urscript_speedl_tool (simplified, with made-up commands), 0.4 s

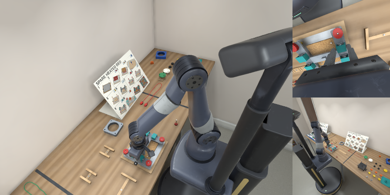R -80 863 457, 0 100 0, -49 0 -87, 38. Base. Camera 1753, -4 70 72, 100 6 0

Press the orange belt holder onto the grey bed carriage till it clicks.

speedl(in_tool([0.002, 0.000, -0.099, 0.00, 0.00, 0.00]), a=5)
rq_move(167)
set_base([0.000, 0.000, 0.000])
